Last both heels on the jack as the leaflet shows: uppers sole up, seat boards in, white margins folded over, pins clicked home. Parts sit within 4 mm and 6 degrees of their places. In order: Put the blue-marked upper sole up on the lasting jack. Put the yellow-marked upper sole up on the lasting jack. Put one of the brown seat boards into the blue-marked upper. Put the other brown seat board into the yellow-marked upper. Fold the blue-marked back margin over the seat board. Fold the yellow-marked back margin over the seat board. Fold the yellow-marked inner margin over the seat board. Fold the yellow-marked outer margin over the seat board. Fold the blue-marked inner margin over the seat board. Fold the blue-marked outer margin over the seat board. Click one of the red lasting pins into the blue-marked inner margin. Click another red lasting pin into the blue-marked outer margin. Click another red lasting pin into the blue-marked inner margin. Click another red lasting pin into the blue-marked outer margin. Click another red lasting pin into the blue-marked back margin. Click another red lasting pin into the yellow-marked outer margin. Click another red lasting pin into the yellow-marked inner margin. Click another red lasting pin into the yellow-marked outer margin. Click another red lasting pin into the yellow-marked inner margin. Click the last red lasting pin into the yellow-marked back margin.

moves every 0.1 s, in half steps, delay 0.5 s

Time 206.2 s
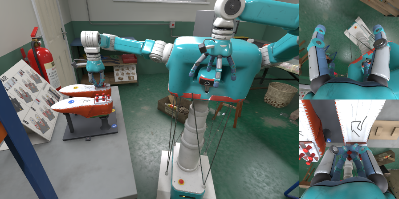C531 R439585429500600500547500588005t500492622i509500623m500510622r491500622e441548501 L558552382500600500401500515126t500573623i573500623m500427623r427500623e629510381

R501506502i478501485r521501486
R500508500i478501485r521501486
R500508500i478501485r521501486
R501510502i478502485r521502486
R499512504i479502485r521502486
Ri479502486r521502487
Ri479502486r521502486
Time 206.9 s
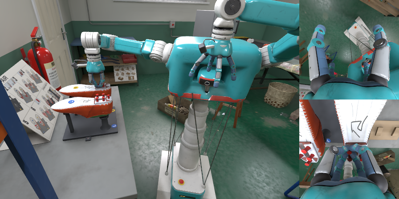C531 R439586429500600500547500588005t500492622i509500623m500510622r491500622e441548501 L558552382500600500401500515126t500573623i573500623m500427623r427500623e629510381

Ri479502486r521502486
Ri479502486r521502486
R499508504i479502486r521502486
R499500504i479502486r521502486
R498496507i479502486r521502486
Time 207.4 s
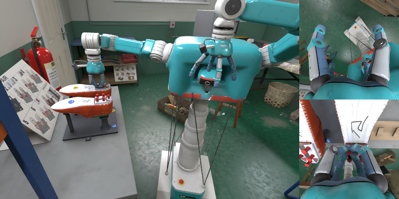C531 R439587429500600499547501588005t500492622i509500622m500510622r491500622e441548501 L558552382499600500401499515126t500573623i573500623m500427623r427500623e629510381

R500494506i479502486r521502486
R499494504i479502486r521502486
R501494502i479502486r521502486
R501492502i479502486r521502486
Ri479502486r521502486
Ri479502486r521502486
Ri479502486r521502486
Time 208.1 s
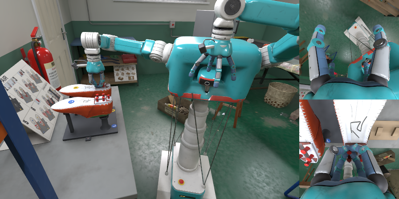C531 R439586429500600500547500588005t500492622i509500622m500510622r491500622e441549502 L558552382500600500401500515126t500573623i573500623m500427623r427500623e629510381

Ri479502486r521502486
Ri479502486r521502486
Ri479502486r521502486
Ri479502486r521502486
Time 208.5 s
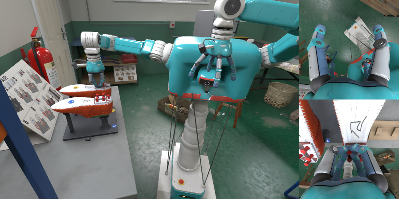C531 R439586430500600500547500588005t500492622i509500622m500510622r491500622e441549502 L558552382500600500401500515126t500573623i573500623m500427623r427500623e629510381

Ri479502486r521502486
Ri479502486r521502486
Ri479502486r521502486
Ri479502486r521502486
R501498502i479502486m501479486r521502486
Rt500508495i486501492m500487492r513501492
Rt500501499i498500499m500498499r502500499
Rt500499500i501500500m500501500r499500500
Rt500498500i502500500m500502500r498500500
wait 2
Ri501500500m500501500
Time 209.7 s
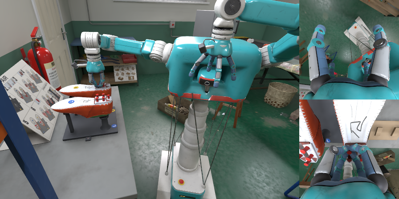C531 R439586430500600500547500588005t500491622i509500623m500510622r491500623e441549502 L558552382500600500401500515126t500573623i573500623m500427623r427500623e629510381

Rm500499500
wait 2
R501488502
R499464502
R490454509500502500500
R473466522500504500500t500499500r499500500
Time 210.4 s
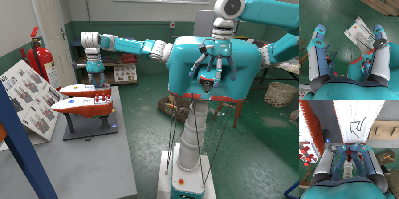C531 R439586430500600500547500588010t500489623i512500623m500512623r488500623e441549502 L558552382500600500401500515126t500573623i573500623m500427623r427500623e629510381

R451488540500504500500m500501500
R430510556500506500500t500498500i501500500
R416528566500506500500m500502500r499500500e518524543
R410542572500508500500
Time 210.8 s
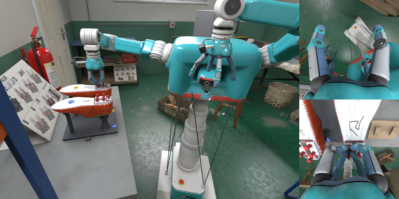C531 R438581430500600500547500588010t500489623i513500623m500512623r488500623e441548501 L558552382500600500401500515126t500573623i573500623m500427623r427500623e629510381

R408548573500510500500
R410554572501510502500
R413556569501508502500
R415560567501508502500
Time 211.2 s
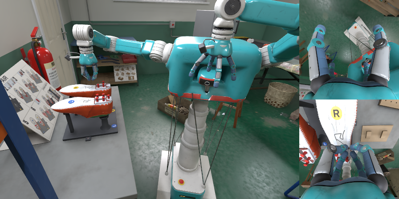C531 R426581439501600499551500586012t500487623i513500623m500512622r487500623e443552505 L558552382500600500401499515126t500573623i573500623m500427623r427500623e629510381

R416562564500508500500
R421560561500508500500
R434554553
R452544538501504502500
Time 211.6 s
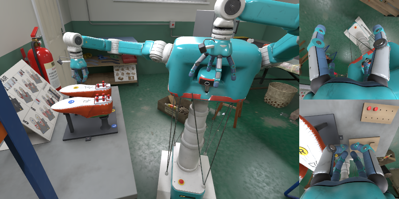C531 R406592454500600499556500583014t500486623i514500623m500514623r487500623e446557513 L558552382500600500401499515126t500573623i573500623m500427623r427500623e629510381

R469536525
R486530510
R497524503
hold
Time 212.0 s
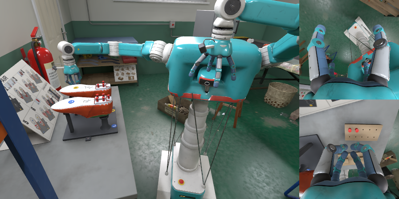C531 R388605467501600499561500579014t500486623i514500623m500514623r487500623e446560513 L558552382500600500401499515126t500573623i573500623m500427623r427500623e629510381

R501502502
hold
hold
R500496500
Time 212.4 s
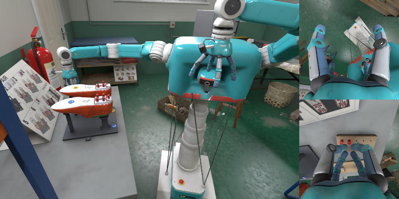C531 R382613472500600499562501578014t500486623i514500623m500514623r487500623e445562510 L558552382500600500401499515126t500573623i573500623m500427623r427500623e629510381

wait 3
R500510500
R500524500498500499500
R500532500
R499532498
R500524500
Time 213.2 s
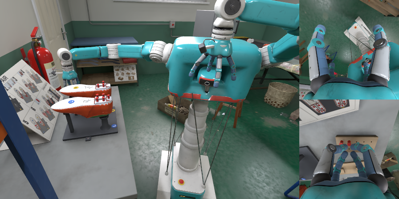C531 R382614472499600499562501578014t500486623i514500623m500514623r487500623e445563510 L558552382500600500401500515126t500573623i573500623m500427623r427500623e629510381

R500516500t500503500i496500500m500497500r504500500
R501508502t500504500i495500500
Rt500504500i495500500m500496500r505500500
Rt500504501i499500500m500496501r505500500
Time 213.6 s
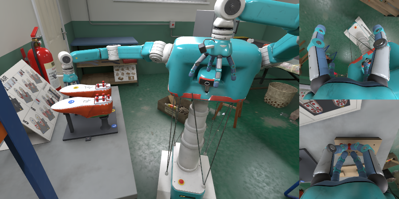C531 R382619472500600498563501578014t500486623i514500623m500514623r487500623e445565510 L558552382500600500401500515126t500573623i573500623m500427623r427500623e629510381

Rt500502498i494500497m500496498r505500497
Rt500508495i485500492m500488493r513500492
Rt500513491i479500486m500481487r519500486
Rt500510494i483500490m500486491r515500490
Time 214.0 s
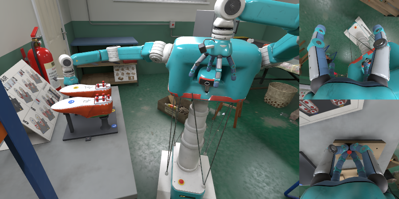C531 R381623472500600498563501578009t500489623i511500624m500512623r489500623e445567509 L558552382500600500401500515126t500573623i573500623m500427623r427500623e629510381

R500494500i484500490r515500491
R500474500t500509495
R502450499
R509432495501498502500
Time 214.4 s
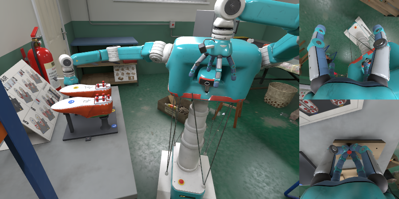C531 R381623472500600498563501578006t500491622i510500623m500510623r491500623e445567509 L558552382500600500401500515126t500573623i573500623m500427623r427500623e629510381

R520422488
R543416474500496500500
R565414457500494500500e510482520
R581416449502492499500t500510494i483500490m500485491r516500491
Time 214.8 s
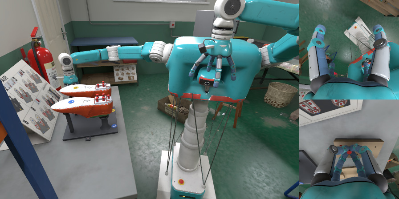C531 R381620472500600498563501578006t500491622i509500623m500510622r491500622e445566509 L558552382500600500401500515126t500573623i573500623m500427623r427500623e629510381

R586422443502490499500t500511493i481500488m500483489r518500489
R591428440500490500500t500513492i479500486m500481488r520500487
R593434439500490500500i478500485m500480487r521500486
R597438438499490498500
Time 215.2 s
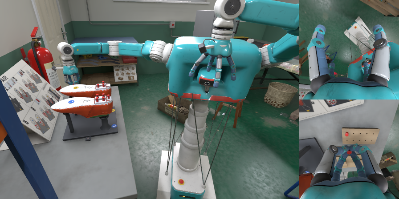C531 R389603467500600498560502580006t500491622i509500623m500510622r491500622e446559513 L558552382500600500401500515126t500573623i573500623m500427623r427500623e629510381

R597444436499492498500
R591454440499492498500
R581466447499494498500
R560484461500496500500
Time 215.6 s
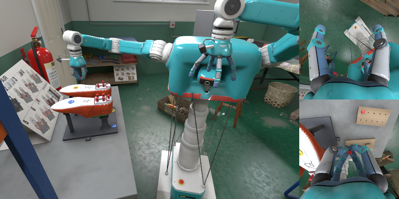C531 R408587455499600499554501584005t500491622i509500623m500510622r491500622e447556515 L558552382500600500401500515126t500573623i573500623m500427623r427500623e629510381

R539502477
R520516488499498498500
R505524496
R498516501
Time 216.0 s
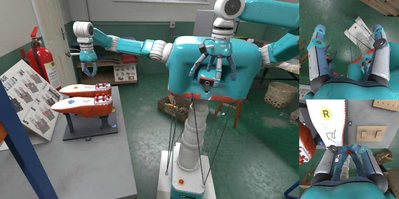C531 R429577442500600500549500587005t500491622i509500623m500510622r491500622e445552510 L558552382500600500401500515126t500573623i573500623m500427623r427500623e629510381

R499504502
hold
R501498502
hold
